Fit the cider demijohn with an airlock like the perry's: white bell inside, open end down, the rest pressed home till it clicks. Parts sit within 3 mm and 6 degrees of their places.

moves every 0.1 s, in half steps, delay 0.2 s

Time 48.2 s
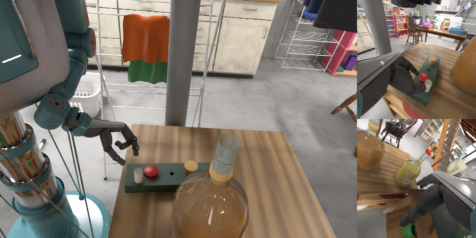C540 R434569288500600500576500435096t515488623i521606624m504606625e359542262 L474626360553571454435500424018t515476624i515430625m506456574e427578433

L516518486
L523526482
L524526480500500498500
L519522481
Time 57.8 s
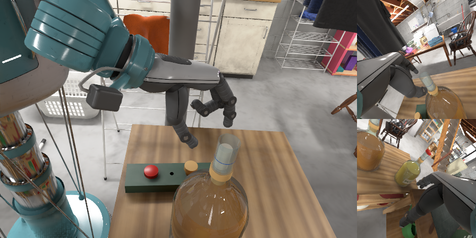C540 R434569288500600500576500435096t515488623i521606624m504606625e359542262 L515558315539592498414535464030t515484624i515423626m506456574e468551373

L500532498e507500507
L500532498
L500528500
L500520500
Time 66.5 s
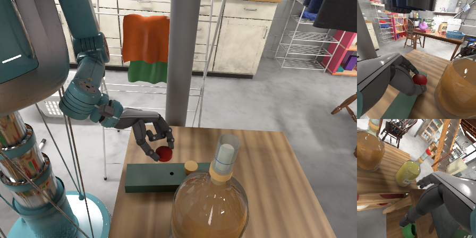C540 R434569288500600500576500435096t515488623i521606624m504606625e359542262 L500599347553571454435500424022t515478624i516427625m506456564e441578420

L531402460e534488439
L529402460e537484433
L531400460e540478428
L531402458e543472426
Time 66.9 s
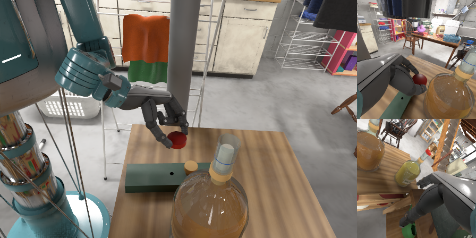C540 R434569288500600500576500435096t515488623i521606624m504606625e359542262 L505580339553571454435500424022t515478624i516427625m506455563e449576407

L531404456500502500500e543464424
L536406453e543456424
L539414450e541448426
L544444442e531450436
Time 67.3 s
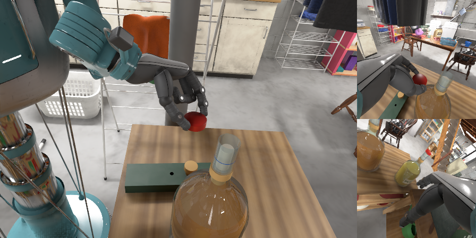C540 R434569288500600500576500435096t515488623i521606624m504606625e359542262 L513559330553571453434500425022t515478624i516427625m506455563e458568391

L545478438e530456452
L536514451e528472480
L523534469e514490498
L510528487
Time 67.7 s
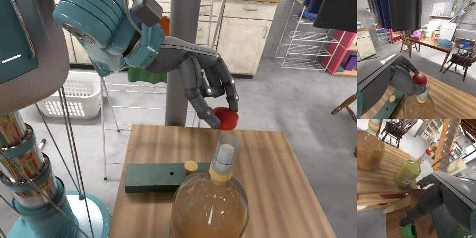C540 R434569288500600500576500435096t515488623i521606624m504606625e359542262 L522554317553571454435500424022t515478624i516427625m506455563e465559380

hold
hold
hold
L502504500
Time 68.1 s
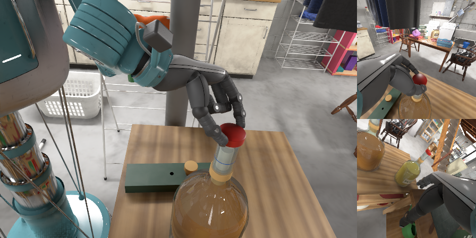C540 R434569288500600500576500435096t515488623i521606624m504606625e359542262 L523557316553571453434500425022t515478624i516427625m506455563e465559381

L502506500
L502510500
L500510500
L500512502
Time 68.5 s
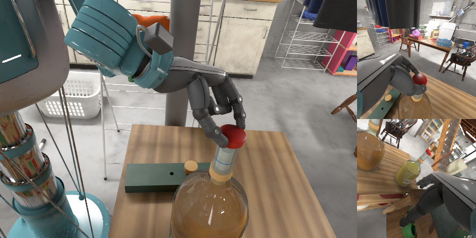C540 R434569288500600500576500435096t515488623i521606624m504606625e359542262 L523558316553571453434500425022t515478624i516427625m506455563e465560381

L500512500
L500510500
L500510500
hold
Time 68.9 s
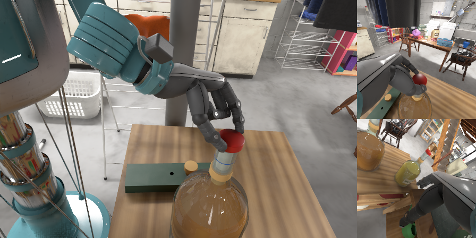C540 R434569288500600500576500435096t515488623i521606624m504606625e359542262 L523561316553571453434500425022t515478624i516427625m506455563e464560382

L500504500
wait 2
Lt501488498i501511498
Lt500496499i500504499
Lt500501500i500499500
Lt500501500i500499500
L500502500t500502500i500498500
Lt500502500i500498500
Lt500503500i500497500
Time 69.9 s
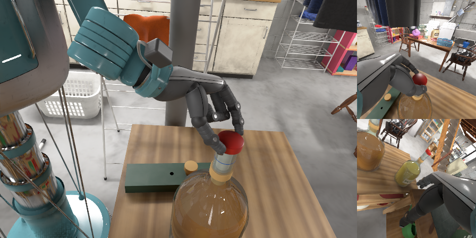C540 R434569288500600500576500435096t515488623i521606624m504606625e359542262 L523561316553571453434500425026t516481624i516425625m506455563e464561382

Lt500503500i500498500m500500501
Lm500501505
Lm500500506
L500498500m500500506
L500488500m500500506
L500478500m500501505
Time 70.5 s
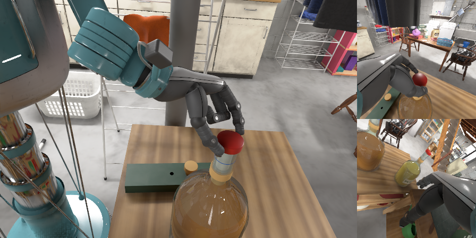C540 R434569288500600500576500435096t515488623i521606624m504606625e359542262 L523561316553571453434500425030t515484624i516423625m506456568e464561382

L496474497
L493478493m500500502
L483486481e509486485
L474496471e510482485
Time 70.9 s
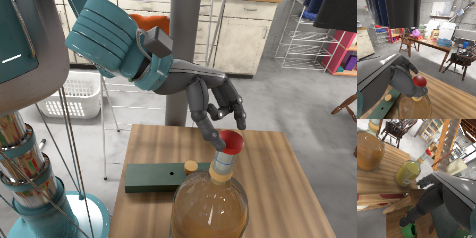C540 R434569288500600500576500435096t515488623i521606624m504606625e359542262 L522556316553571453434499425029t515484624i516423625m506457574e464559380

L476504476e506486487
L483510483e501494492
L489518490e498502500
L496524497
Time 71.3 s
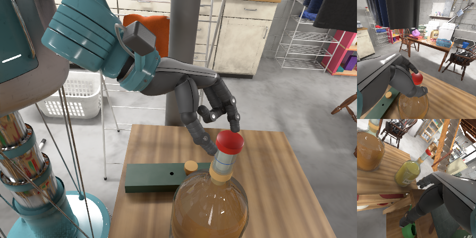C540 R434569288500600500576500435096t515488623i521606624m504606625e359542262 L518557311553571454434500424029t515484624i516423625m506456574e466557378

L500526500
L500532502i499499501
L500540500
L500544500
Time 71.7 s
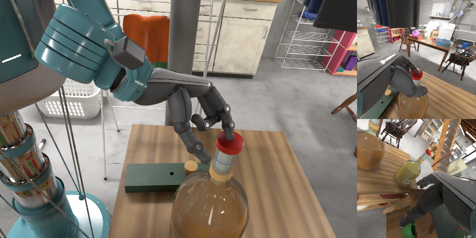C540 R434569288500600500576500435096t515488623i521606624m504606625e359542262 L517559311555569453434501424029t515484624i518424625m506456574e465558379

L502544498i496498501
L506538499
L509512497i494498500
L511488498i493498500
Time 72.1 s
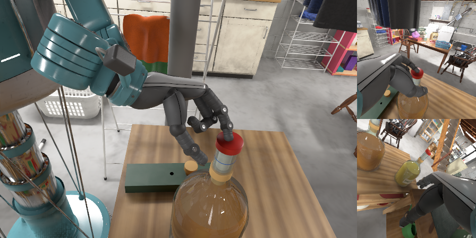C540 R433569288500600500576500435096t515488623i521606624m504606625e359542262 L516560311557568453435502424030t515484624i520422626m506456574e464558379

L511482498i493498500
L504482501i495499500
Li500501500
L498496500i502502499
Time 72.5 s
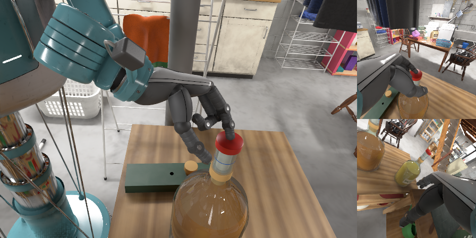C540 R434569288500600500576500435096t515488623i521606624m504606625e359542262 L517557310553571454434500424031t515484624i513420626m506456574e465557377

hold
hold
L490486509
L477470518
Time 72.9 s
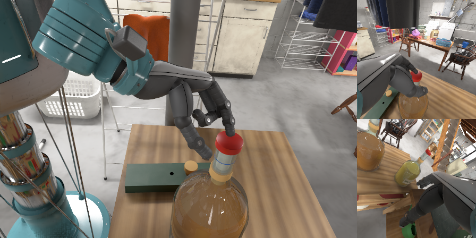C540 R434569288500600500576500435096t515488623i521606624m504606625e359542262 L517557310553571453434500425030t515484624i515423625m506456574e465556377

L465456531e482510497
L457452538e447522487
L459460538e434524483
L467472531e443516487
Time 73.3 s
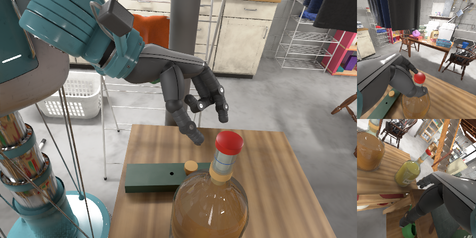C540 R434569288500600500576500435096t515488623i521606624m504606625e359542262 L510548316553571453434499425030t515484624i515422625m506456574e460559376

L481486517e469508491
hold
hold
hold
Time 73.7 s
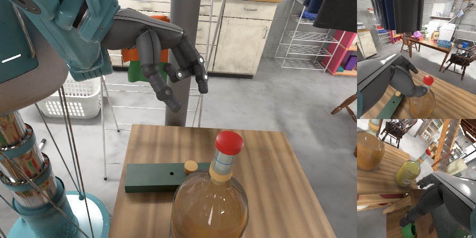C540 R434569288500600500576500435096t515488623i521606624m504606625e359542262 L506544320553571453434499425030t515484624i515422625m506456574e453561374

hold
hold
hold
hold
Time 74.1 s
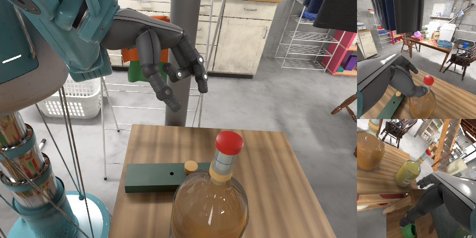C540 R434569288500600500576500435096t515488623i521606624m504606625e359542262 L506544320553571453434500425030t515484624i515422625m506456574e453561374

hold
hold
hold
hold
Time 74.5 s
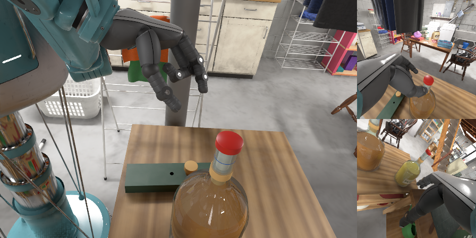C540 R434569288500600500576500435096t515488623i521606624m504606625e359542262 L506544320553571453434500425030t515484624i515422625m506456574e453561374

hold
hold
hold
hold
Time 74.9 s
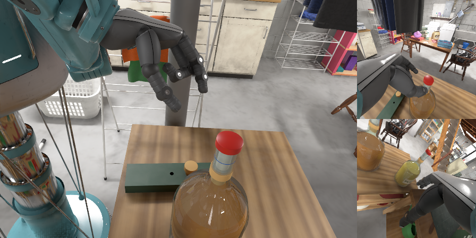C540 R434569288500600500576500435096t515488623i521606624m504606625e359542262 L506544320553571453434500425030t515484624i515422625m506456574e453561374

done
